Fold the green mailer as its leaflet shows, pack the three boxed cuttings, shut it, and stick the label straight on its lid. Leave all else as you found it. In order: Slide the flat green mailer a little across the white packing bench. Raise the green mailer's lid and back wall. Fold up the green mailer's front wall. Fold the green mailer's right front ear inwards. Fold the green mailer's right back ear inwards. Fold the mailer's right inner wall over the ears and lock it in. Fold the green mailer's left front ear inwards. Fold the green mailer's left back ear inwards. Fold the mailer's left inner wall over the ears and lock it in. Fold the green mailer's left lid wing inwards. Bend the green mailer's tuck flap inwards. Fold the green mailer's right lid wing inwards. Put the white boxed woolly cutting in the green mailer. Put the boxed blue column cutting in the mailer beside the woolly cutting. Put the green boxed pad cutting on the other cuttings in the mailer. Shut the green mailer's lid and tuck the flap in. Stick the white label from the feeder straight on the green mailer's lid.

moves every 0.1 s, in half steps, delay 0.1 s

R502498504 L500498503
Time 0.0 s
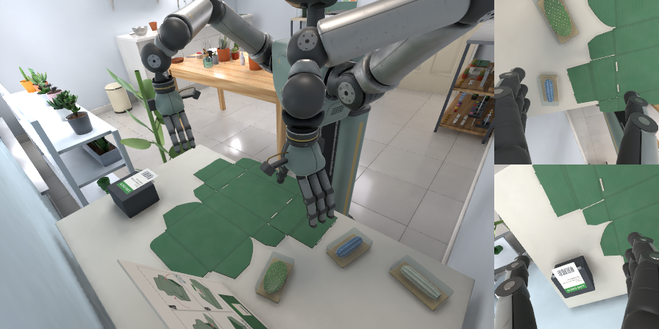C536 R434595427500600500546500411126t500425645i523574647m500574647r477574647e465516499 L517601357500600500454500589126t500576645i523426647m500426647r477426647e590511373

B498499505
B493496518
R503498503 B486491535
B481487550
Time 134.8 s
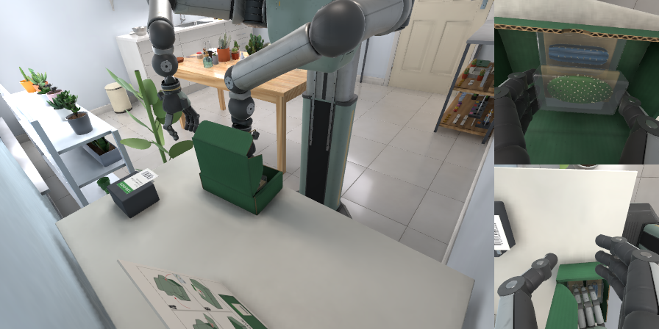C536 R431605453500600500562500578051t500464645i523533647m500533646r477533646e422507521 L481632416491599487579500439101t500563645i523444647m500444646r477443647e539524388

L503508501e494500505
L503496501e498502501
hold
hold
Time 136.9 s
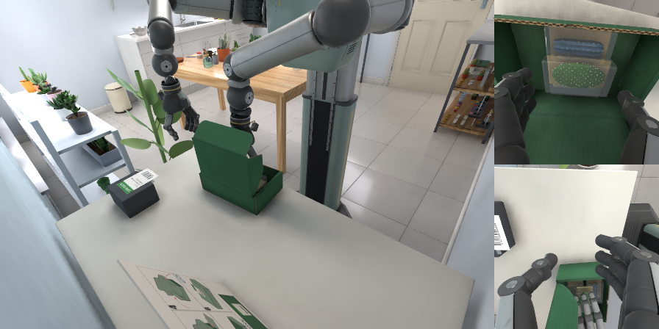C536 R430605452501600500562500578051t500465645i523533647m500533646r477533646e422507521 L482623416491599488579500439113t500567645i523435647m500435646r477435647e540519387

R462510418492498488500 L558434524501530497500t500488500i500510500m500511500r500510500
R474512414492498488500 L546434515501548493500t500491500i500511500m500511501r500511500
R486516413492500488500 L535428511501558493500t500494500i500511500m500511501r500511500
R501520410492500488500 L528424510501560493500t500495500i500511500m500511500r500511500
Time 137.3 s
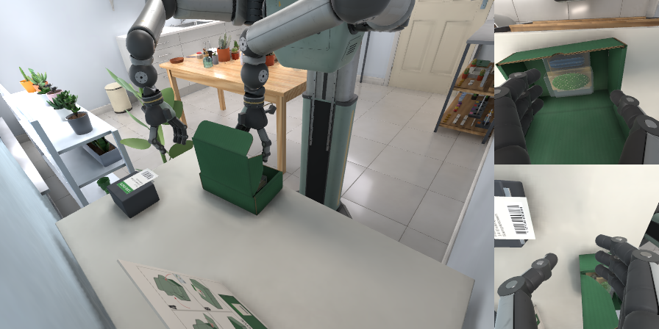C536 R423608434511599495561498579051t500465645i523533647m500533646r477533646e424511510 L493609422490599490560498420090t500555645i523447647m500448647r477447647e547509384

R516524413492500488500 L521422505501558493500t500494500i500511500m500511500r500511500e532438501
R527526416492498488500 L513418503501558493500t500493500i500505500m500504500r500505500e530418514
R537528423492498488500 L506416499501558493500t500491500i500505500m500504500r500505500e528420519
R547528429490500489500 L499416494501558493500t500491500i500504500m500503500r500504500
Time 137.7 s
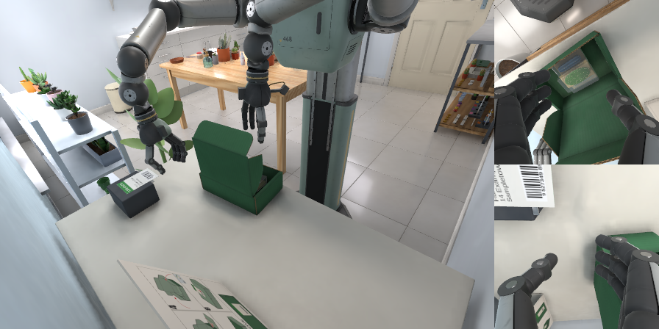C536 R426614414520597490560496580051t500465645i523533647m500533646r477533646e430518493 L496591423492600495519497402074t500549645i523457647m500458647r477457647e555494385

R556532433492500488500 L486416487501558493500t500499500i500502500m500502500r500502500
R558534438492500488500 L476420479501558493500t500493499i500506499m500507499r500507499
R563536443491500487500 L461428468501558493500t500499500i500501500m500501500r500501500
R566536450492500488500 L449442459501558493500t500499500i500501500m500501500r500501500e479464538
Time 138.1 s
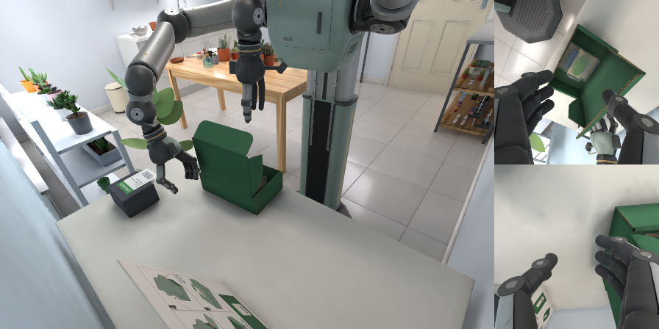C536 R439621399529594484560495580051t500465645i523533647m500533646r477533646e437526481 L492574419495600499474498403062t500543645i523462646m500462646r477463646e559482388

R570540457492498488500 L439462452501554493500t500498500i500499500m500498500r500498500
R573542462491498487500 L434484446499546494500i500499500
R574546469491500487500 L434514442498528496500r500499500
R570546478492500488500 L439538446
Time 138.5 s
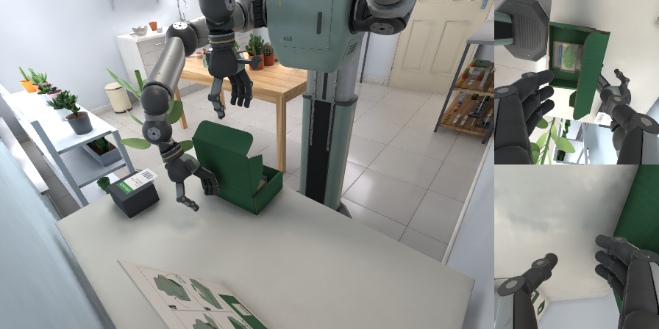C536 R454631389539590479558494581051t500465645i523533647m500533646r477533646e443535475 L479567408500600500441500419062t500541645i523462646m500461646r477461646e552476397

R548534493 L456546462
R524518508 L475544482499500503500
R510506511 L491526496
hold
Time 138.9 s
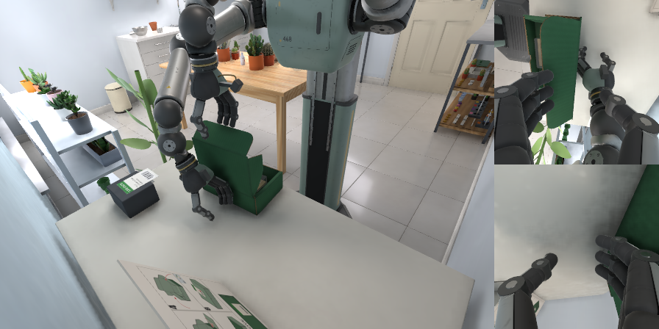C536 R463638388542588477558494581051t500465645i523533647m500533646r477533646e445542474 L470577400500600501440501420062t500541645i523461647m500461646r477461646e543483399

Rr500500501
R502498504 L504498503500500500500
hold
Rm500500501 L505502504
L514520518500502500500
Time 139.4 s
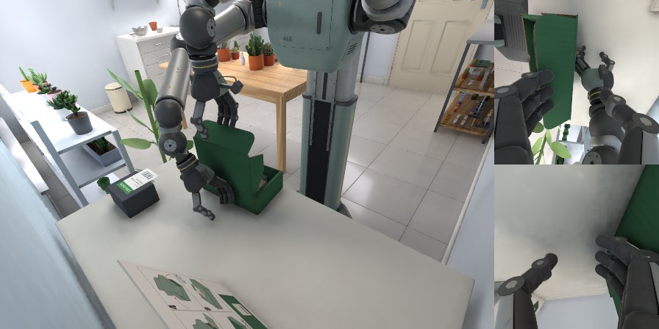C536 R463638388542588477558494581051t500465645i523533647m500533646r477533647e445542475 L470577400500600500440500420062t500541645i523461647m500461646r477461646e543484399

L525538532
R503498505 L531540538
R505498509500502500500 L532538540
R505498509 L530540536e502514490
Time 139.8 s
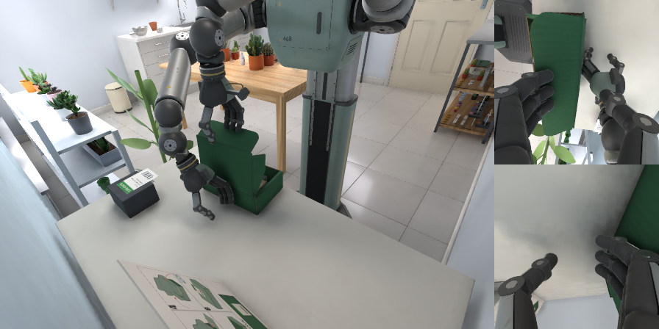C536 R463638388542588477558494581051t500465645i523533647m500533647r477533647e444542475 L474583406500600500439500421062t500541645i523461647m500461646r477461646e544487396

R505498509 L526546534
R505498506 L524548528
R505498504 L520550526
L519552524
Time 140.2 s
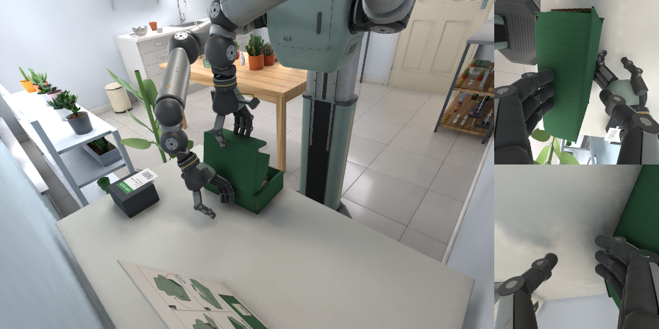C536 R463637390542588476558494581051t500465645i523532647m500533647r477533647e443542476 L479593413500600500439501421062t500541645i523462646m500461646r477461646e544490393

L519554524
L518554522r500500501
L517556520497502504500
Ri500502500 L516554519490502507500
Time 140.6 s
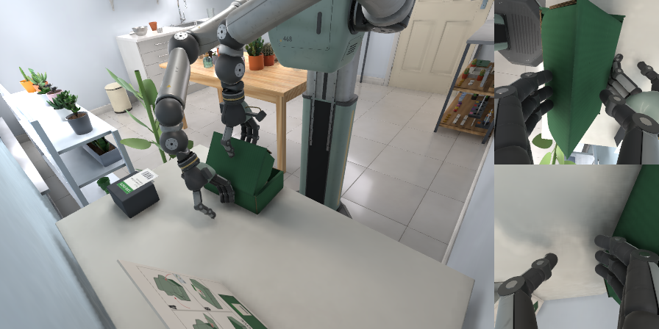C536 R463637390542588477558494581051t500465645i523532647m500533647r477533647e443542476 L483605418501600501439501421063t500541645i523460646m500460646r477460646e542497391

L512548514486500512500r500502500
Ri500503500 L506528508489500510500m500502501
Lm500503501r500503500
Li500503501r500503500
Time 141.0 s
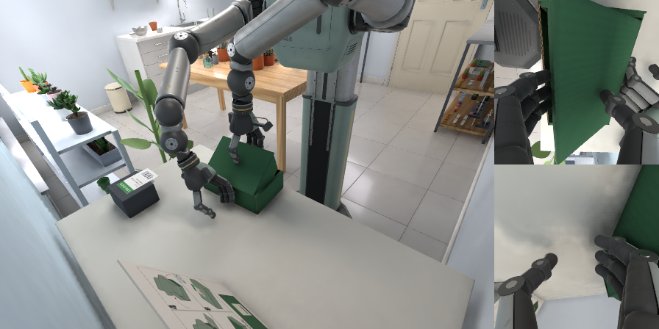C536 R463637390542587477558494581051t500465645i523532647m500533647r477533647e443542476 L486614421495600494438493422064t500541645i523459646m500459646r477459647e540502391

L498500496m500504500r500503500
L499502498496498502500r500504500
Ri500503500 L503514501487500509500i500504500
Ri500504500 L505524504480502517500
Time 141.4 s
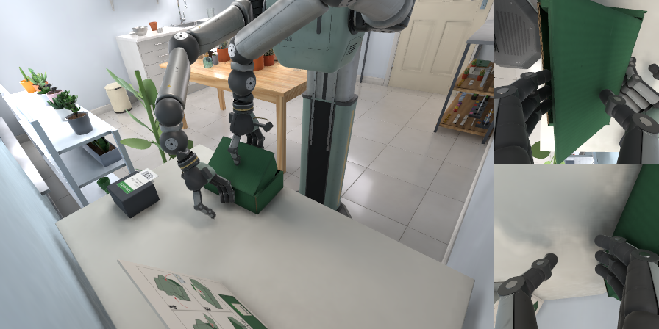C536 R463637390542587477558494581051t500465645i523532647m500533647r477533647e443542476 L486615421495600494439492421063t500541645i523460647m500460647r477460647e540502391

L505524506480502517500e478506518
Ri500504499 L505520506482500514500i500503499r500503499
L506514508486500512500m500503499
L506510508
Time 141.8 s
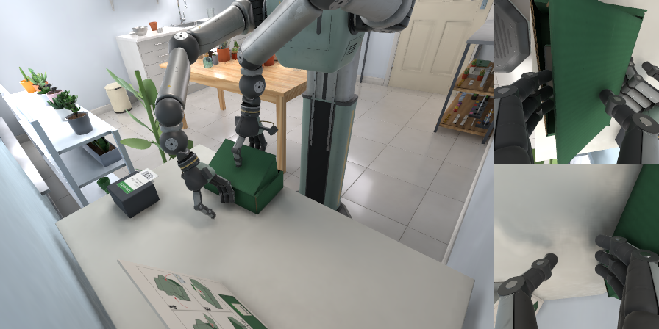C536 R463637390542587477558494581051t500465645i523533647m500533647r477533647e443542476 L487620422484597480440475424062t500541645i523461647m500461647r477461647e536503395

L504508503504500495500
L498508496514500488500r500501500
R504498503500502500500 L497506495513500491500t500497500
Ri500502500 Lm500502500
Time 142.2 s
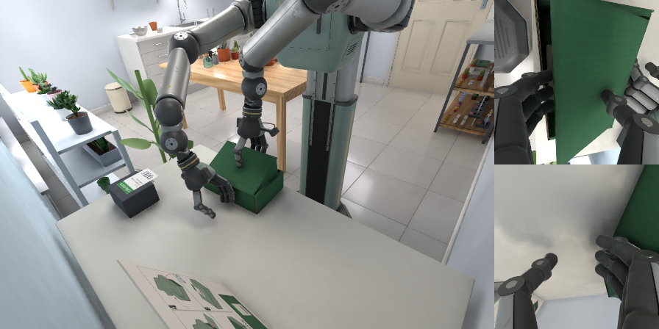C536 R463637390542587476558494581051t500465645i523534646m500533647r477533647e443542476 L488621423486597482439477424062t500542645i523461646m500462646r477462646e536505394

Lt500498501i500502500
Ri500502501 L501502497501500497500r500502500
Lt500498501
hold
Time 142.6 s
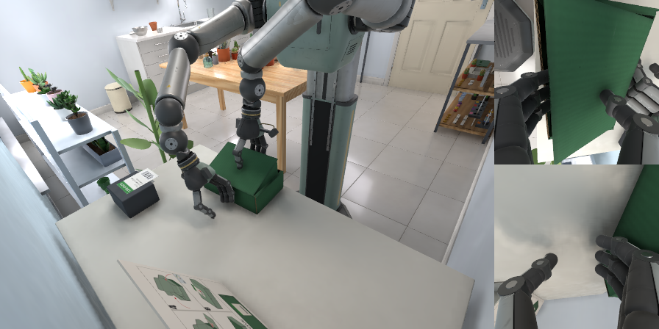C536 R463637390543587476558494581051t500465645i523534646m500533647r477533647e443542477 L488622423486598484439479424062t500541645i523461647m500461646r477461646e536505394

Lm500503500
Ri500501500 L501506497504500495500t500502501i500499500m500499501r500498500
L500508500510500493500t500506501i500494500m500494501r500494500
L501510502514500488500t500511501i500491500m500491500r500490500
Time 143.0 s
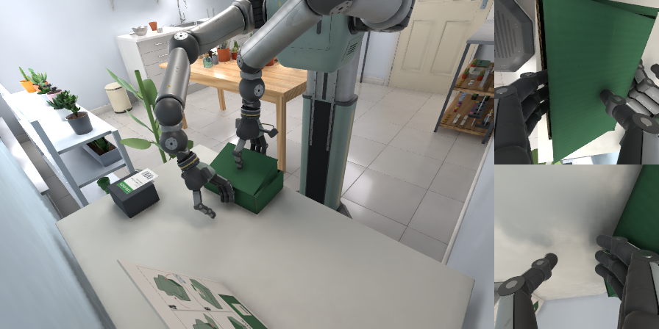C536 R463637390542587476558493581051t500465645i523534647m500533647r477533647e443542477 L488622424488598485439481423065t500542645i523459647m500459647r477459647e536505393

Ri500501500 L503508501519500484500t500512501i500492500m500492500r500491500
L505506504522500482500t500511500m500495499r500495500
Ri500500499 L505504506520500483500i500499500m500499500r500499500
L505504506520500485500r500501500
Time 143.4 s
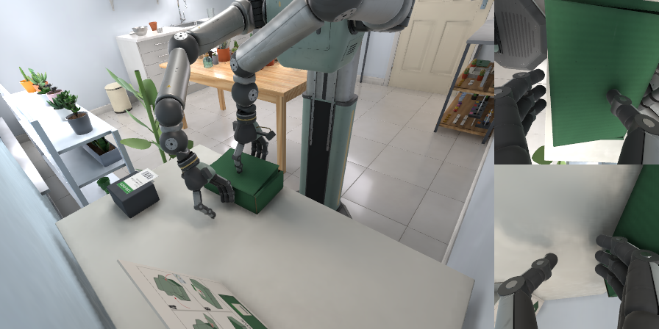C536 R463638390542587476558493581051t500465645i523534647m500533647r477533647e443542477 L488623425499600499438498422084t500552646i523450647m500450647r477450647e538508391

L505502504518500486500t500503499m500501500
Ri500501500 L505504504516500487500r500501500
L504506503514500488500t500498500
L504506503512500492500t500496500
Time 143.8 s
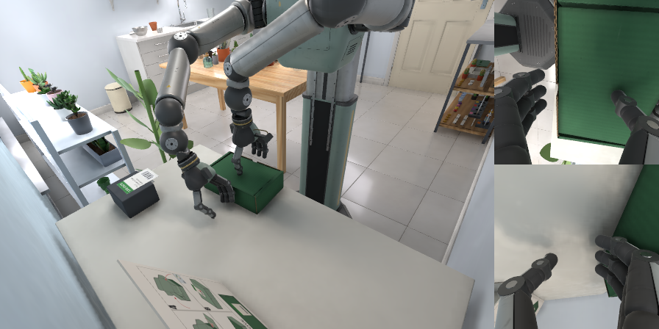C536 R463637390542587476558493581051t500465645i523532646m500533647r477533647e443542477 L489624426507599510438512422089t500558644i523450647m500451647r477450647e539510390

L504510503508500494500t500494501
Ri500502500 L504510503t500493501
Lt500492501
Lt500491501
Lt500490501
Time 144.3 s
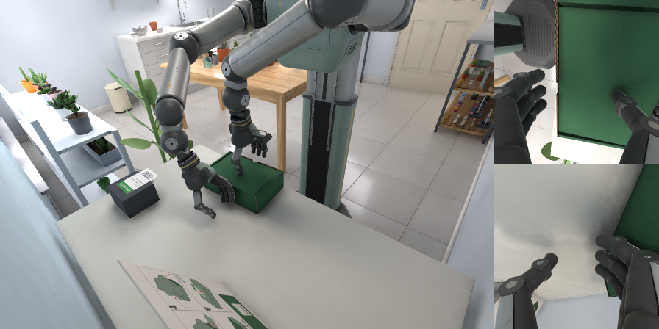C536 R464638390542587476559493581051t500465645i523533646m500533647r477533647e443542477 L489623425508599511439514422087t500556644i523450647m500451647r477450647e539511390

Lt500489502
R498488501t500504499i500498500m500496499r500496499 L505506502t500491501i500503500m500502500r500503500
R492464502t500506499i500496500m500494499r500494499 L505496497504502495500t500489501i500506500m500506500r500506500
R481438507496502506500 L506486490501502497500t500487501i500509500m500509500r500509500
R470422520492506515500t500505500i500495500m500496500r500496500e454446546 L502472481498500501500t500489501i500511500m500511500r500511500e510476497
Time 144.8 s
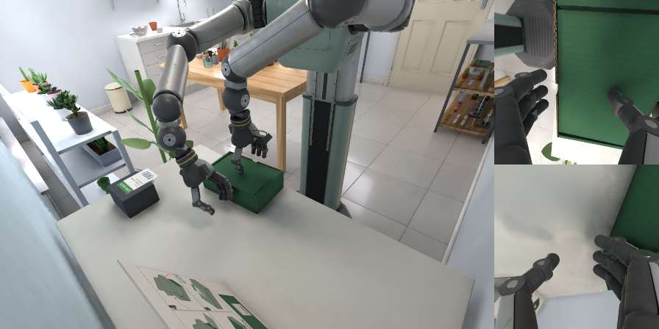C536 R462633390542588476559494581043t500468645i523531646m500529646r477529646e442541477 L489623424509599511438515423076t500549645i523454647m500454647r477454647e539511390

R460418532487508523500t500501500i500499500m500501500r500501500 L500462478497500504500t500492500i500511500m500511500r500511500
R451426545483508529500t500504499i500498500m500498500r500498500 L501462475496500505500t500494500i500505500m500505500r500505500
R444438553482510532500t500501500i500499500m500499500r500500501 L499466471494500505500i500505500m500505500r500505500
R440452558484510531500i500499500m500500501r500500501 L495472469494500505500t500495500
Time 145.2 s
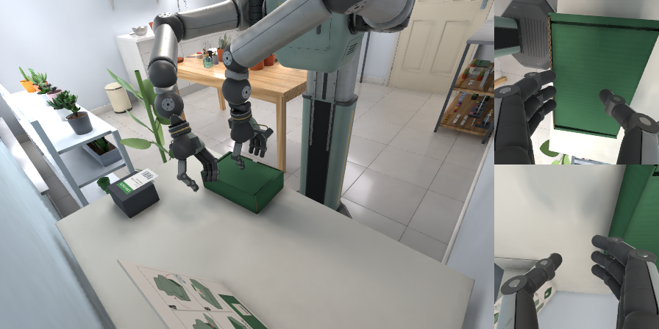C536 R452616397523591464563514576038t500472644i523528646m500527646r477527646e430529492 L489616419506599508438510422057t500540645i523464647m500465647r477464647e542505389

R435464561484510531500t500505500i500497500m500498500r500498500 L492478466493500504500t500495500i500503500r500503500
R434474563484510531500t500501500i500498500m500499500r500499499 L486482464493500504500t500499500i500501500r500501500
R432486564484510531500r500499500 L483486466494502505500t500495499i500504499m500504499r500504499
R428496566482510532500e483498585 L478490466494500505500t500497500i500501500m500501500r500501500
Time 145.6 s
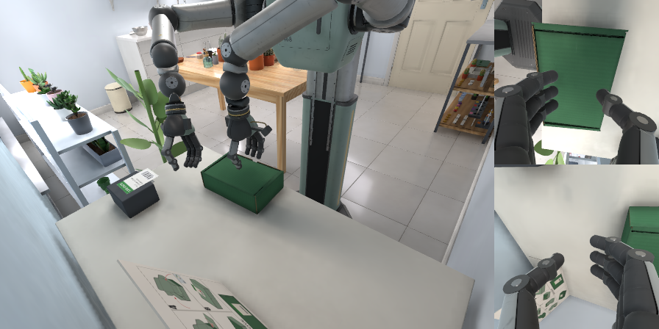C536 R436609410499588452563538568034t500474644i523526646m500526647r477526646e422524512 L486611411503600504437505422051t500536645i523467647m500467647r477467647e545501388

R429506563482510532500 L476494467494500505500t500496500i500502500m500502500r500502500
R430518561482510532500 L473496469494500505500t500499500i500499500m500499500r500499500
R431532554483510529500 L472498472494500505500
R434550547486508525500 L472500472494500505500t500501500
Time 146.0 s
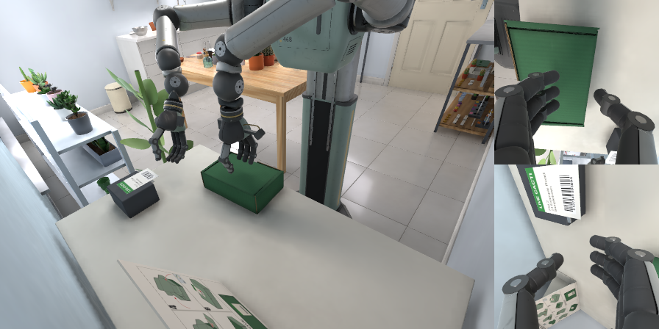C536 R419612424475578443556560557035t500473644i523526646m500526647r477526647e419525532 L480610404499600499437499422046t500533645i523469647m500469647r477469646e544501389

R446556535489506519500 L476500474494500505500e482498514
R468550516 L481500481496500505500e486498512
R485536506 L489498488497500504500e489506505
R497518499
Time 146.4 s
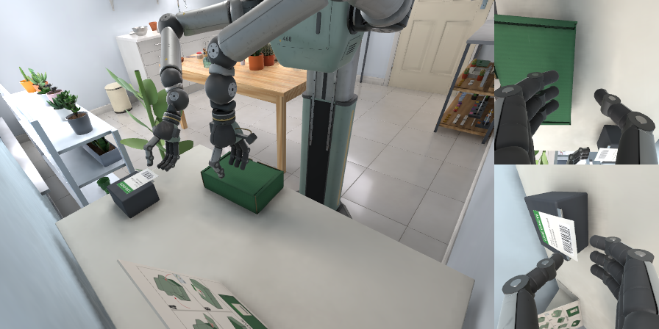C536 R408623430465571439551569551035t500473644i523526646m500526647r477526647e420533541 L474610399496600495437494422047t500533645i523468646m500468647r477468646e541500391

L502498499
hold
hold
hold
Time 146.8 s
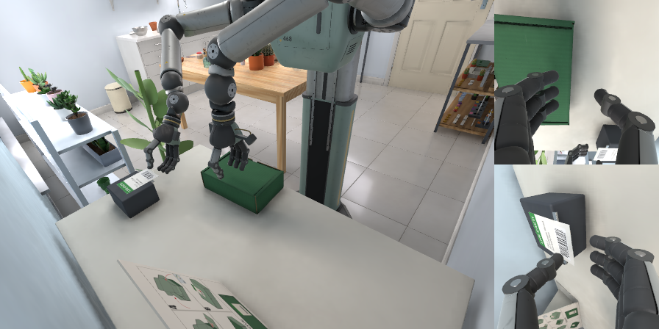C536 R408624430465571439551569551035t500473644i523526646m500526647r477526647e420534540 L474610399496600495437493422047t500534645i523468646m500468647r477468646e541501391

hold
R504496498
R505494497
hold
hold
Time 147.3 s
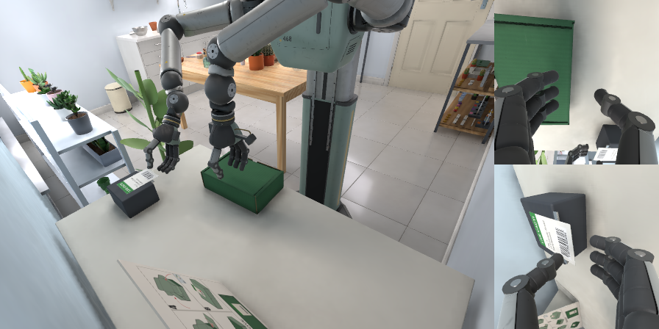C536 R408624429465571439551569551035t500473644i523526646m500526647r477526647e420534540 L474610399496600495437493422047t500534645i523468646m500468647r477468646e541501391

hold
R492502502501500502500t500502500i500498500m500497500r500496499
R484504504501498502500t500504500i500496500m500495500r500494499
R485504497i500496500m500495500r500495500
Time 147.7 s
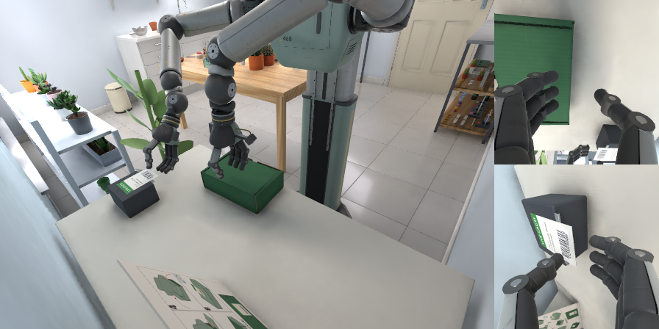C536 R407624430464571439550569552033t500474644i523525646m500524647r477524646e420534540 L474610399495600495437493422047t500534645i523468646m500468647r477468646e541501391

R487502489t500504500i500496500m500495500r500496500
R489502483t500504500i500496500m500495500r500496500
R490502485t500504500i500496500m500495500r500495500
R493500490t500504500i500496500m500495500r500496500
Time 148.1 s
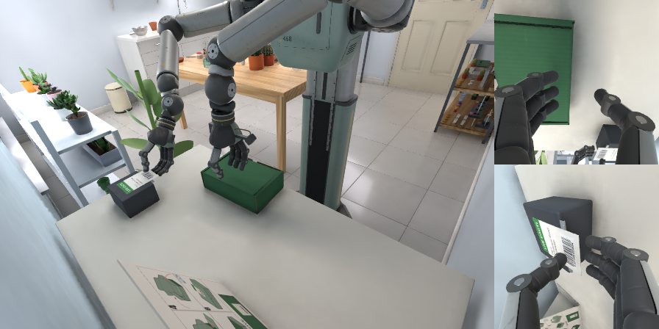C536 R403626427465571439550569552022t500478644i523520646m500518647r477519646e420535538 L474610399495600495437493422047t500534645i523468646m500468647r477468646e541501391

R495496496t500504500i500496500m500495500r500496500
R499492498t500504500i500496500m500495500r500495500
R502490499t500504500i500496500m500495500
R502490499t500504500i500496500m500495500r500495500
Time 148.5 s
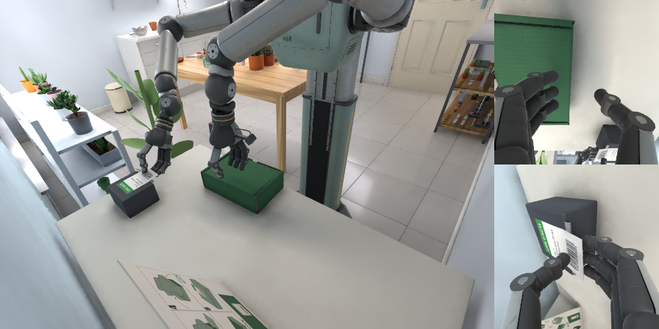C536 R402625426465571439550569552012t500483644i523515646m500513647r477514646e420535537 L474610399496600495437493422047t500534645i523468646m500468647r477468646e541501391

R502490499t500504500i500496500m500495500r500495500
Rt500504500i500496500m500495500r500495500
Rt500504500i500496500m500495500r500495500
Rt500504500i500496500r500495500
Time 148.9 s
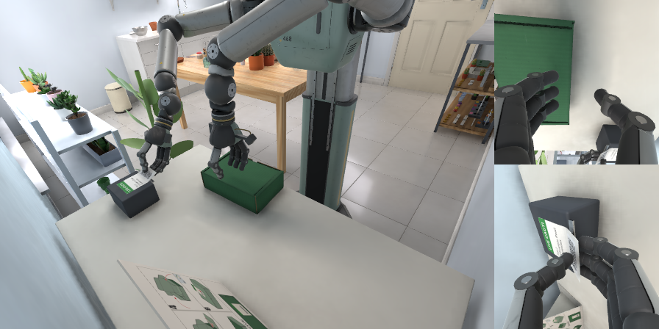C536 R402624426465571439550569552002t500487644i523511646m500507647r477508647e420534537 L474610399495600495437493422047t500534645i523468646m500468647r477468646e541501391

Rt500504501i500496500
Rt500499500i500495500
R503498501t500501499i500500499m500498499
R503496501t500505498i500499499m500495498r500497499
